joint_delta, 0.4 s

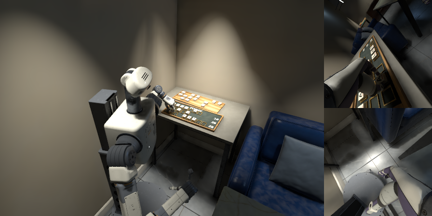R joints 15 29 -52 109 51 -83 54, 285 -30 622, -74 26 -62, 68 25 -70, 96, tips 15 -12 123, 21 106 124, 4 106 125, -13 107 122, -28 104 102. L joints -37 18 89 109 85 -98 -74, 116 603 796, 16 17 -97, -94 33 -10, 13, tips 15 -28 124, 15 -66 125, 6 -45 63, -10 -43 56, -22 -42 51. Torso joints 594. Base. Camera 371 -681 1672, -21 81 -54, 97 24 -2

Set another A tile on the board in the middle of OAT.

R500500500500500501500500 L500498502507495504518507t500504500i500496500m500501500r500500500l501501500 B500500500
